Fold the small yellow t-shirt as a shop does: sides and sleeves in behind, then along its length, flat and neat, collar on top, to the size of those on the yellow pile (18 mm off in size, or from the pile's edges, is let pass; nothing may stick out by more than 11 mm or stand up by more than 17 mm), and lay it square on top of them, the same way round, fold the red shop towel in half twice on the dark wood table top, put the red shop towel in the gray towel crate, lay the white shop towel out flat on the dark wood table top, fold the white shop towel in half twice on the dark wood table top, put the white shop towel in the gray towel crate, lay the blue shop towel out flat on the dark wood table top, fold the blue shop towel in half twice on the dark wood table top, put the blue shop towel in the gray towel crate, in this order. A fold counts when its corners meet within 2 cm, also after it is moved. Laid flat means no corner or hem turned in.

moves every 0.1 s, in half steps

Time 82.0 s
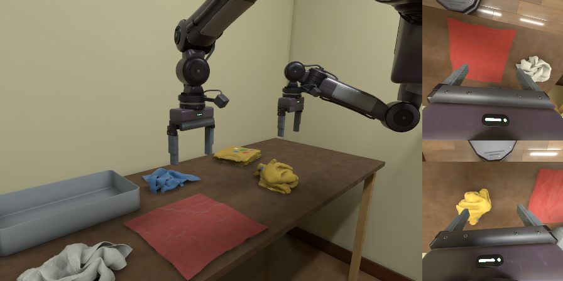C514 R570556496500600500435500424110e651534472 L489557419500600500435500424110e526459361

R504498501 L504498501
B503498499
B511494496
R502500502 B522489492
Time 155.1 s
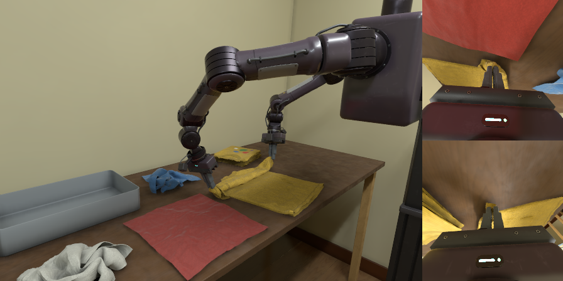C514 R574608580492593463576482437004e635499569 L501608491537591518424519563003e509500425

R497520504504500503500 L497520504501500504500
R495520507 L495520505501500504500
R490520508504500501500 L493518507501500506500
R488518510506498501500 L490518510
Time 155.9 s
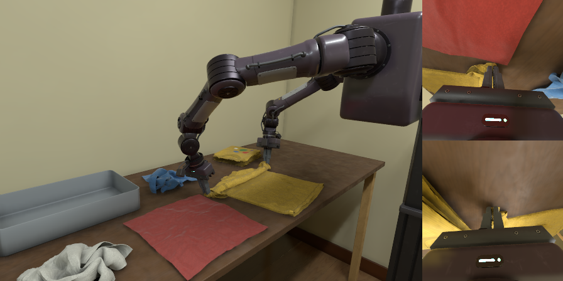C514 R568615585490594469577488438004e627506564 L496615495530593520423512562003e510504430

R483502513505500505500 L488502512503500505500
R486500511 L490502510503498505500
R489498506502498502500 L492500509
L495498503502500502500
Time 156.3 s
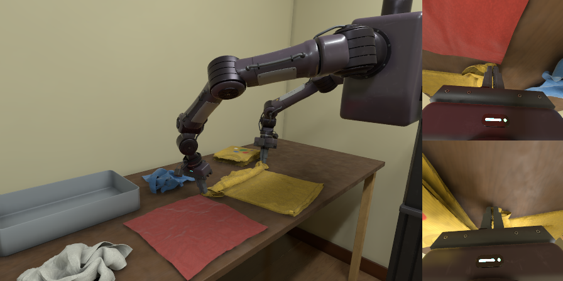C514 R565616587488595471578491438004e624508561 L494616498528593522422509562003e511505432

R502498498 L500498500
hold
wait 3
R507498497
hold
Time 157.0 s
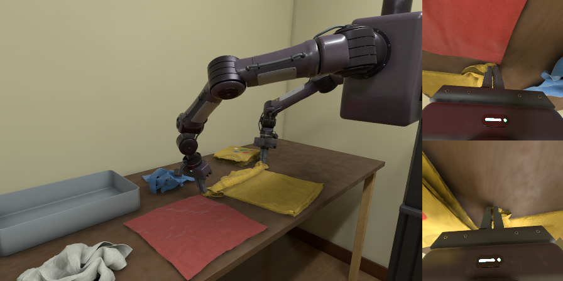C514 R565616587488595471578491438004e624508561 L494616498528594522422509562003e511505432

R507496497
hold
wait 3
R505498497500500500526 L502498498500500500528
hold
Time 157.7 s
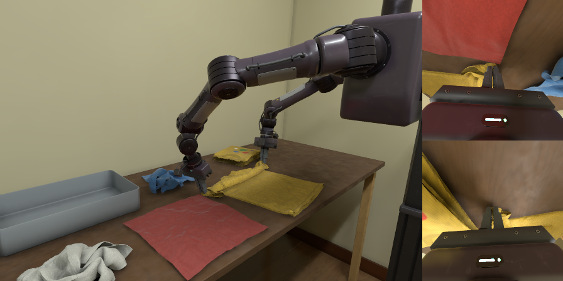C514 R565616587488595471578491438004e624508562 L494616498528594522422509562003e511505432

hold
hold
hold
hold
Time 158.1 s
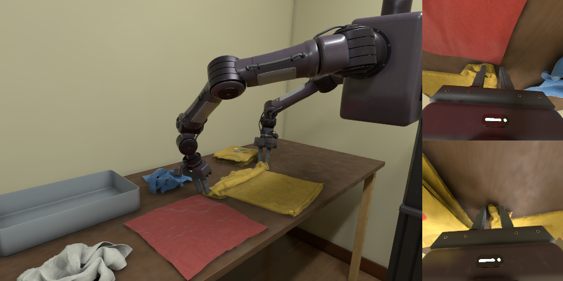C514 R565616587488595471578491438030e624508562 L494616498528594522422509562031e511505432

hold
hold
R506478499 L501480496e497486504
R509458504 L497458493
R511442506 L497440493
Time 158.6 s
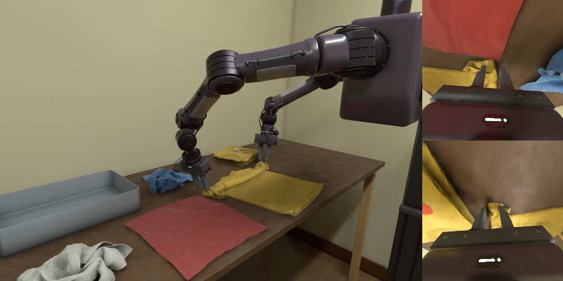C514 R566610588488595471578491438030e626504564 L493610497528594522422509562031e510502430

R512438502500502502500 L500438492500498500500
R506456499502512502500 L499456496500488502500
R501480496502524500500 L502478500500476502497
R497492493502530500500 L503490505500470502500
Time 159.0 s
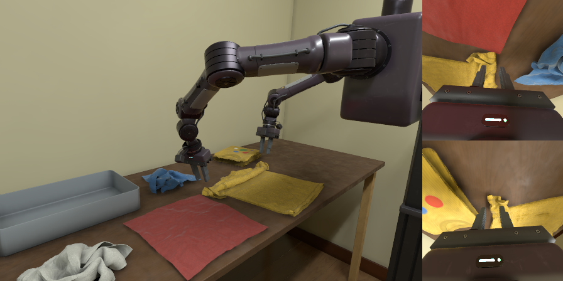C514 R566602588483595474570493429030e634498569 L492602497524594525415508552031e509498423

R496492491502530500497 L503492507500470502500
R494492489502530500500 L507492507499470504500
R490492486502530502500e515500507 L510492510499468504500
R487494481502530502500 L512492512500468502500
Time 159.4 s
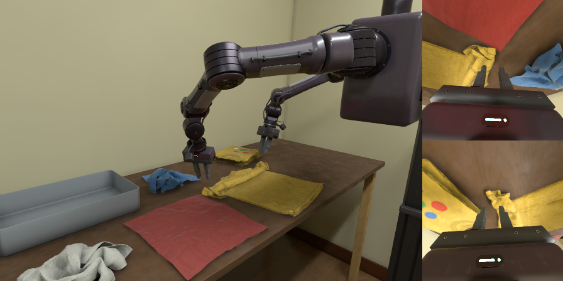C514 R564601586477595480552494415027e640498572 L494601499515595529405506530028e509498418

R484494479504532503500 L514494513500468502500
R481494474504532501500 L515496515499470504500
R479494472502530500500 L519496520499470504500
R478496467502530502500 L520496522499468504500e500502512
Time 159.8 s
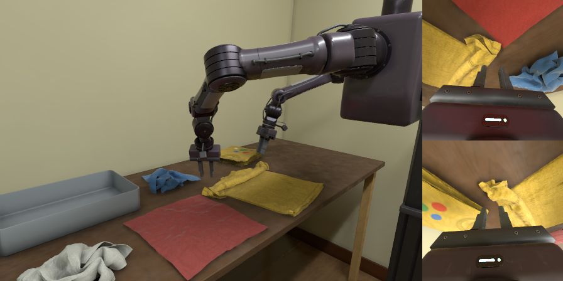C514 R559600580473595488530497405027e643499572 L497600503506595531400504507028e509500416

R475496463502530502497 L522494525500468502497
R471496460502530500500 L525494527500470502500
R468498455504530501500 L529498528499470504500
R465498450504530503500 L531498530499470504500
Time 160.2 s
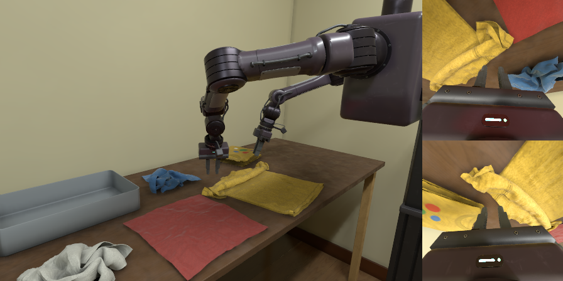C514 R552600571470595497507499400024e642502571 L502600509496595531401502483025e509501419

R463498450502530502500e466512485 L533498531499470504500
R470498457502524500500e464508485 L529498528500476502500
R478498467502518500500e470508486 L522498523500482502500
R489498482 L512498511500490502500
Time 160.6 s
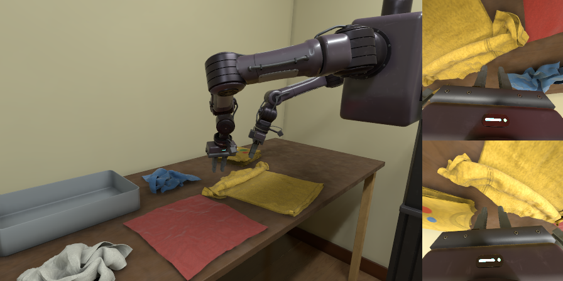C514 R545600563469595503490500400024e636504569 L507600515490595529406500467025e510503425

R499498494
hold
hold
L502498500
hold
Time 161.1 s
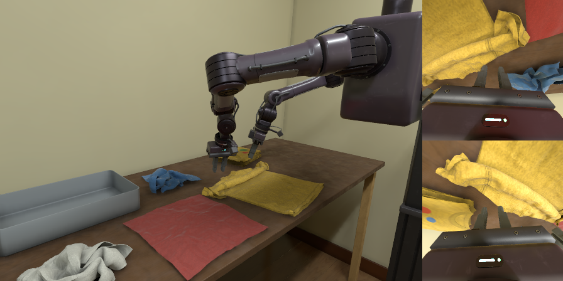C514 R545600563469595503491500400024e635504569 L507600515489595529406500467025e510503426

R502498502
R500498502
hold
hold
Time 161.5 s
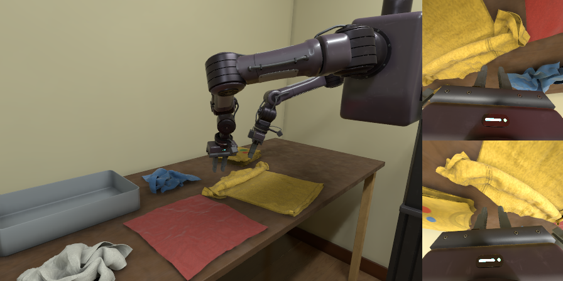C514 R545600563469595503491500400024e635504568 L507600515490595529406500467025e510503426

hold
R500508498500504502500 L504508501502494500497
R498520498501510504495 L505520505504488501495
R497532495501516504500 L507532507504480503500
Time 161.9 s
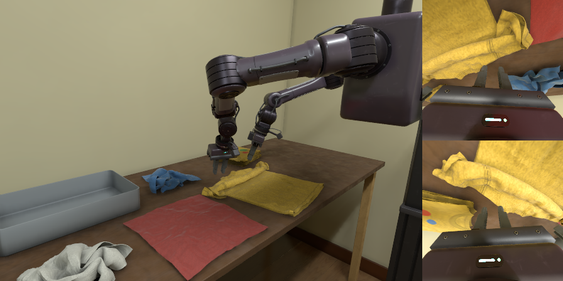C514 R544603563468595505485500401024e635506568 L508603515487595530408500461025e510505426

R495540493501518504492 L508538512504474503500
R493544493501518506500 L508544510506472503500
R493542495501518506500 L508542510506474503494e510526524
R495534495501516506500 L509534508506480503500
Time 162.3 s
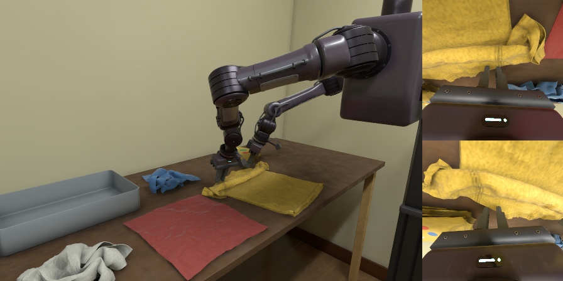C514 R542612562465593510472500404016e633512565 L509612518480593530417500444014e512511430

R497524495501512504500 L507522507504486503500
R501512496 L504512501502492502500
R502502498502502500497
R502498500502500500497
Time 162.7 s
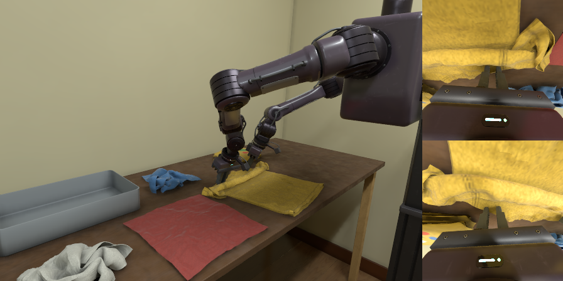C514 R542615561465593512468500405016e633515564 L509615519477593530421500439014e513513432

L502498498500500500500
hold
R504498501500500500497
hold
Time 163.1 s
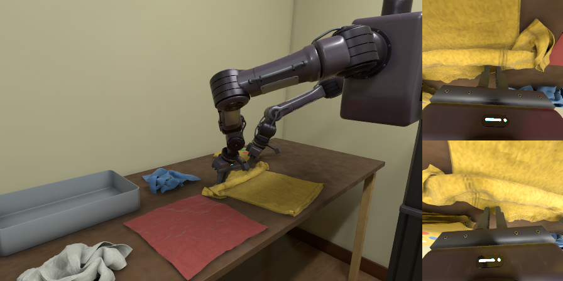C514 R542615561465593512468501405013e633515564 L509615518477593530421500439014e513513432

hold
hold
R498502502 L497502504
R493508507e483500491 L490508508
R490510508 L490510510
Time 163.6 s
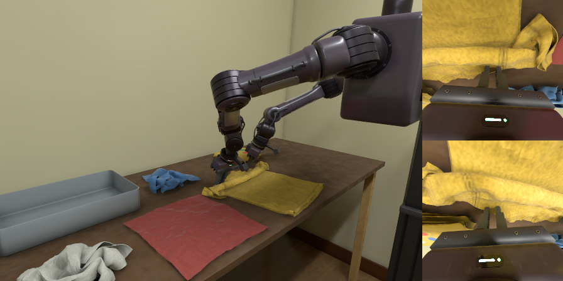C514 R541616563465593512468501405013e632515563 L508616520477593530421500439014e513514433

R490508508 L492510509
R497506504
L500500500
hold
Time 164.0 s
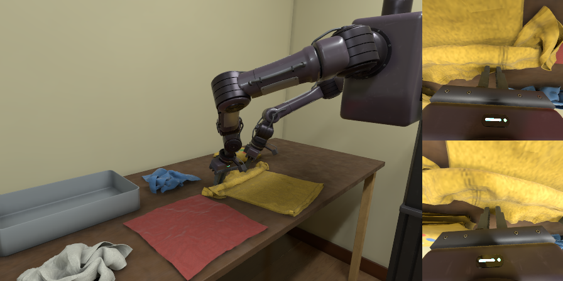C514 R539617563465593512468500405013e630516562 L507617521477593530421500439014e514514434

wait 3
R502500498
hold
hold
R502502498
hold
hold
R498500502 L498500500
R495500503 L495500503
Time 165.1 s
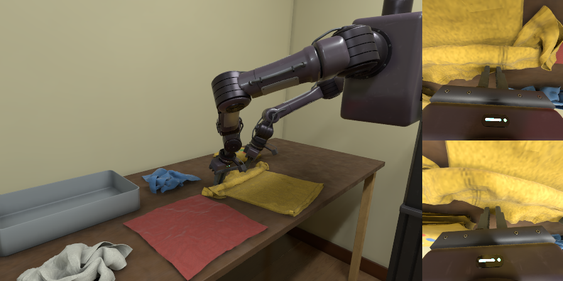C514 R539617564465593512468501405013e630516562 L507617521477593530421500439014e514514434

R489500506 L489498506
R484498509 L482496509
R481496513 L479496512
R479496512 L481494513
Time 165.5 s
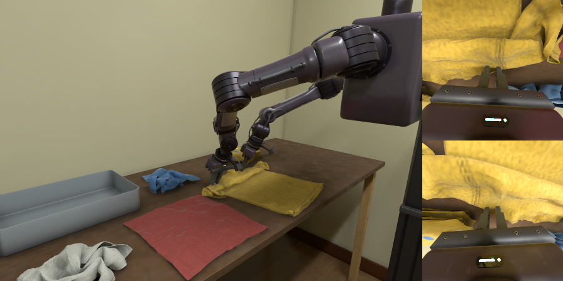C514 R536617566465593512468501405013e627516560 L503617523477593530421500439014e514514436

R480494510 L481492513
R482492511 L482494511
R482492511 L482494511
R482494511 L482494511
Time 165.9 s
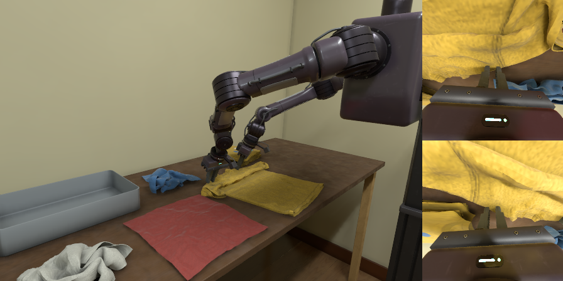C514 R530616568465593512468500405013e622516557 L498616526477593530421500439014e515514438

R486496508 L486494510
hold
R502498500
hold
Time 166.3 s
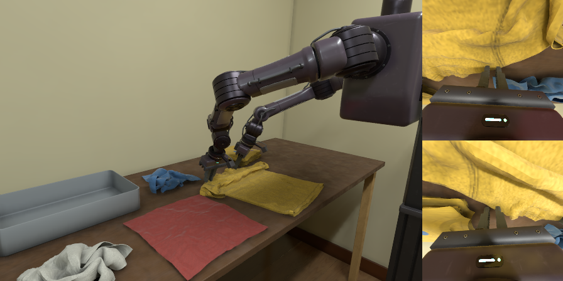C514 R529616569465593512468501405013e620516556 L496616527477593530420500439014e515514439

hold
hold
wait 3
R510496492 L507498497
R515496485498500502500 L511498494
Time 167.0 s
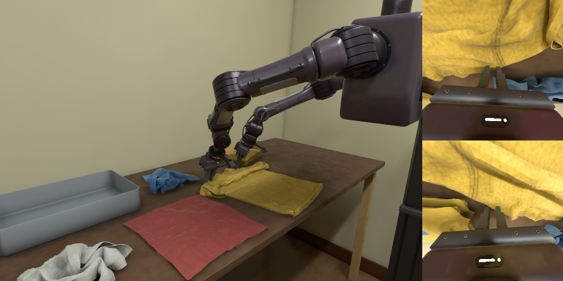C514 R529616569465593512468501405013e621516556 L497616527477593530421500439014e515514439

R515498487 L514498492
R510502490 L511500496
R505504493 L507504497
R502506498 L502508498
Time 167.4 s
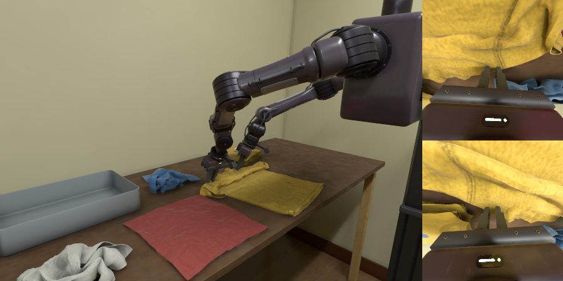C514 R531616566464593511468499405013e623517557 L499616526477593530421500439014e515515438

R500504502 L498506502
R495502503 L493502505
R491500506 L488500508
R486500510 L486500510
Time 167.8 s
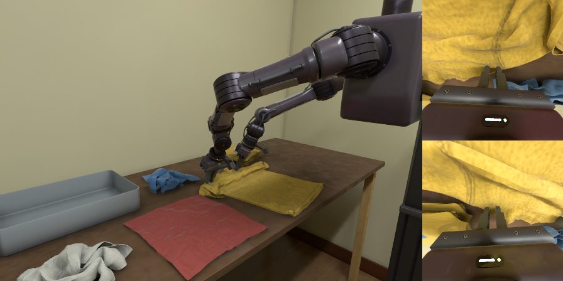C514 R529617567464593511468499405013e621517556 L497617527477593530421500439014e515515440

R484500511 L484500511
R482500509 L484500511
R484500509 L484500509
R486500510 L484500509
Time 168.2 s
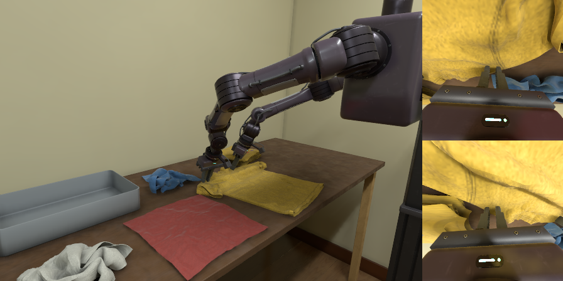C514 R525617570464593511468499405013e616518551 L493617529477593530421500439014e516515443

R486500510 L484500511
R486500510 L484500511
R493500505
R500500500
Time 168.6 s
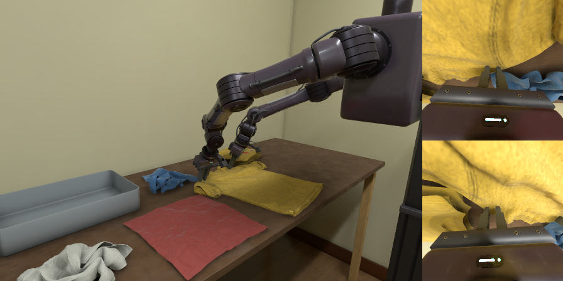C514 R521617572464593511468499405013e611518546 L490617531477593530421500439014e517516445

hold
hold
hold
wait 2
R500500500
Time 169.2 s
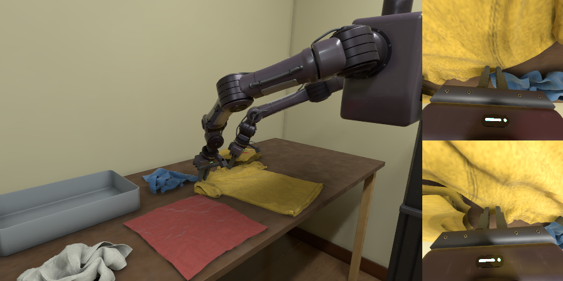C514 R521617572464593511468499405013e611518546 L490617531477593530421500439014e517516445

R497500504
R495500503
R496500501
hold
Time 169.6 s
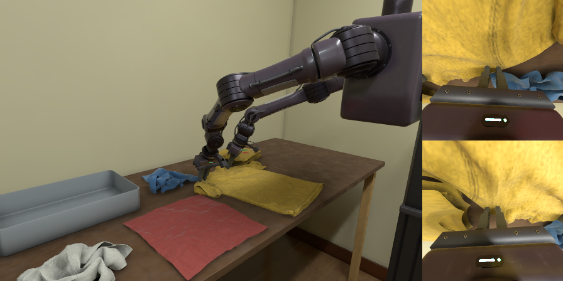C514 R519617573464593511468499405013e607519540 L490617531477593530421500439014e517516445

R505498497
hold
hold
hold
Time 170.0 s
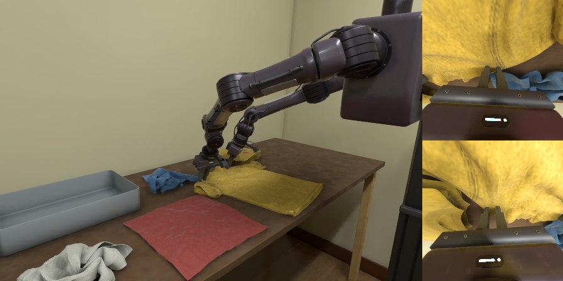C514 R519617573464593511468499405013e606519539 L490617531477593530421500439014e517516445

R509478494500500500504 L505478497500500500504
R514456492500500500507 L507456493500500500507e487476491
R515442495 L507444495e485470491
R514448492 L511448494
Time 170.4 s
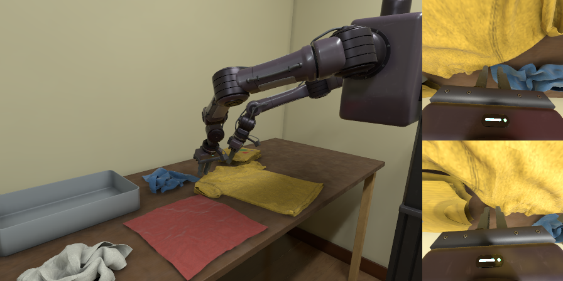C514 R520609572464593512468500405013e613514550 L491609530477593530421500439021e515511442

R509466494 L507468495
L502488498
hold
hold
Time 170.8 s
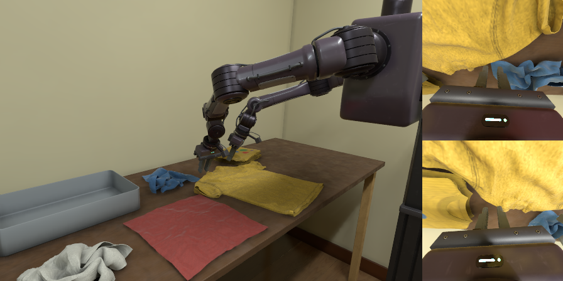C514 R521606571464593511468500405020e615513553 L491606530477593530421500439021e514510441

hold
hold
hold
hold
hold
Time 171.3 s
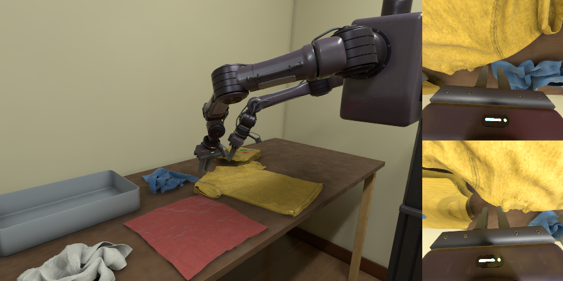C514 R521606571464593511468499405020e615513553 L491606530477593530421500439021e514510441

hold
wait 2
R507498497
hold
hold
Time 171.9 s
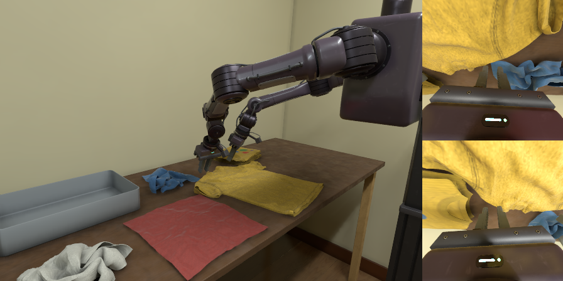C514 R521606571464593511468499405020e615513553 L491606530477593530421500439021e514510441

hold
R509492494500494498500 L501496494
R515484487502484498500 L502492490498500500500
R522478480503474496500 L501486486496500497500
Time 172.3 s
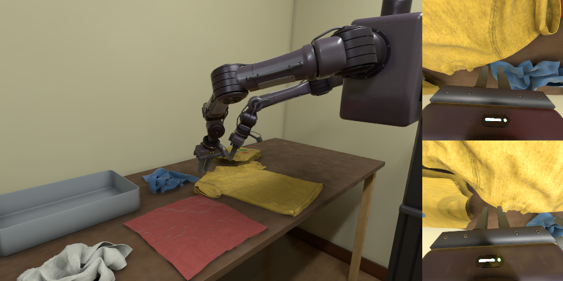C514 R522605570465593510474500404020e617512555 L491606529477593529421500439021e513509440

R529476475503468494503e511474518 L499482485496502497503
R532474472501466494500 L499482484496502497500
R530474471501466494500 L499484484496502497500
R530478469502464492500 L497484483496500497500
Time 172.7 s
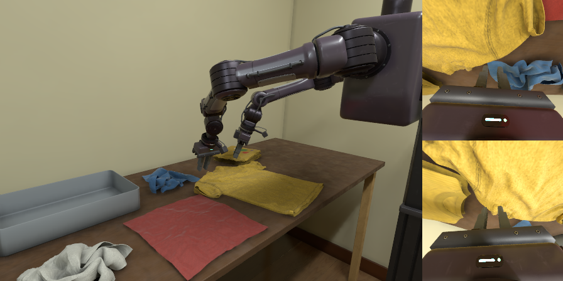C514 R528600564467594503498503400023e621506560 L490603526480594527420500440021e512507438

R528478469503464493500 L499484482496500497504
R529480467503464494500 L501486482496502497500
R529480467501466494500 L499486484496502497500
R529482467501466494500 L499486484496502497500
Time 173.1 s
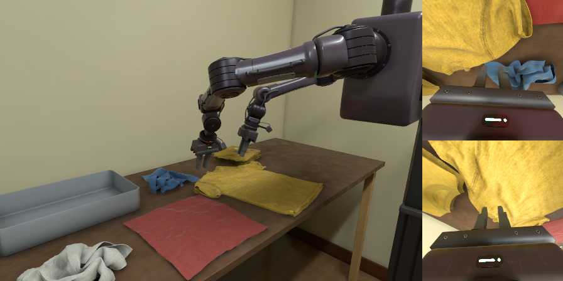C514 R534596557472596497526504403023e623501563 L489600522482595525419500441025e512505436

R529482465503466494503 L501486484496502497500
R531484465503466493500 L501488484496500499500
R529484465502464492504e490480498 L501488484496500499503
R530488463501464494500e490478498 L501490484496502497500
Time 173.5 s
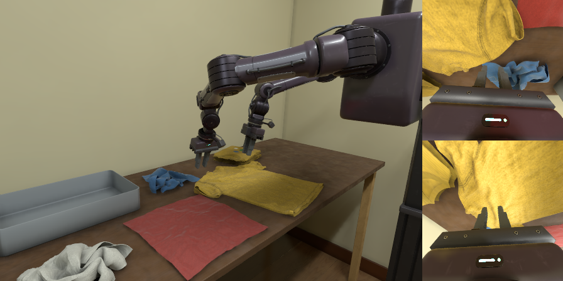C514 R540592550478597492550504414027e624497564 L489597519484596522419500441025e511504434

R530488463501466494500 L501490486496502497504
R530490463503466494500 L503490486496502497500
R530494461503464493500 L503492484496502497505
R530492461502464492500 L503490486496500497500
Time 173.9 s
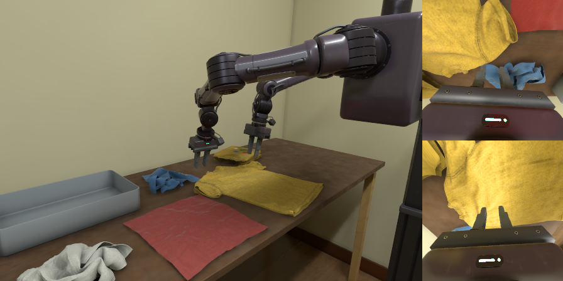C514 R546591541485598489572503430027e623493564 L489596516486597520418500443030e510503432

R530492461501466494503 L503492486494500497500
R532498461503466494500 L505496487
R530498461503464496500 L505496487496502497500
R528498459502464498500 L505496487
